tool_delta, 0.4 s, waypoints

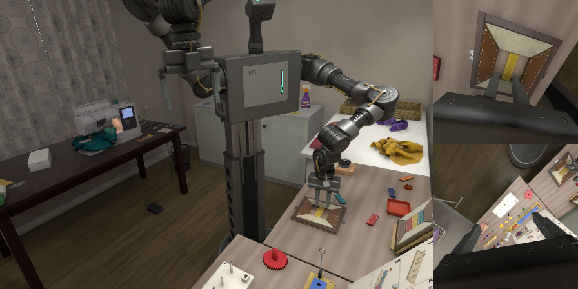R -69 132 605, 0 100 0, 93 0 36, 110. L 369 632 836, 0 100 -1, -84 1 54, 27. Base. Camera 680, -3 38 92, 100 8 0

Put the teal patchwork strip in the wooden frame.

R500501499500500500500 L387456494499499444508 B500500500
